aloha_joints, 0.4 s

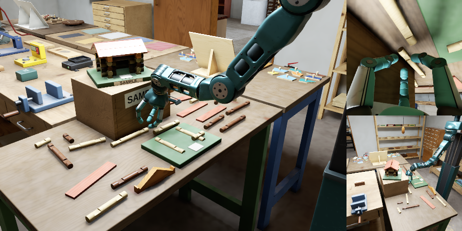R joints 2 27 66 -28 -65 -98, 625 -31 55, 30 21 -93, -35 93 9, 32, tips 0 -24 152, 22 13 152, -21 12 152. Torso joints 811. Base. Camera -145 839 648, 53 -72 -44, -80 -59 1
[0.028, 0.475, 1.149, -0.494, -1.129, -1.711, 0.22, 0.000, -0.024, 0.152, 0.022, 0.013, 0.152, -0.021, 0.012, 0.152, 0.811, 0.000, 0.000, 0.000]

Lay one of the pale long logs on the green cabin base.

[0.029, 0.468, 1.144, -0.498, -1.107, -1.705, 0.22, 0.000, -0.025, 0.153, 0.022, 0.013, 0.153, -0.022, 0.012, 0.153, 0.811, 0.000, 0.000, 0.000]
